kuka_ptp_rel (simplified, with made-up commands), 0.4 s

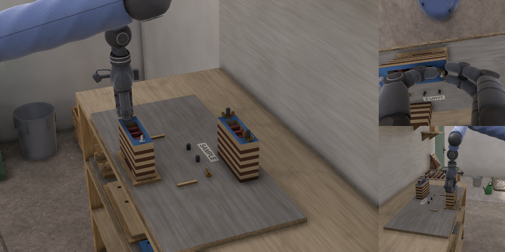R joints 110 26 -111 123 -70 7 107, 606 -46 156, 1 0 -100, 20 98 1, 14, tips 0 -19 159, 15 16 159, -15 18 160. Torso joints 737. Base. Camera 200 -1721 1025, 30 83 -47, 93 -36 -3

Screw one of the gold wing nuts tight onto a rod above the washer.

PTP_REL {A1 -0.63, A2 -0.09, A3 0.85, A4 -0.23, A5 -0.88, A6 -0.16, A7 16.35}
GRIP(0.0)
SET_thumb({thumb_x 0.0, thumb_y 2.1, thumb_z -1.0})
SET_index({index_x 0.0, index_y -1.8, index_z -0.2})
SET_middle({middle_x 0.0, middle_y -1.4, middle_z -0.8})
